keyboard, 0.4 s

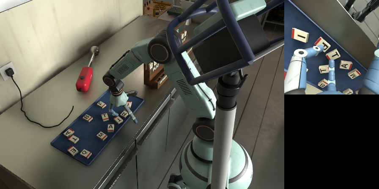R -115 916 889, 12 99 3, -32 7 -95, 102, tips 0 -32 147, 98 57 127, -28 16 147. Base. Camera 971, -1 66 75, 100 1 0

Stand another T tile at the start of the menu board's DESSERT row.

> f18 s3 x1
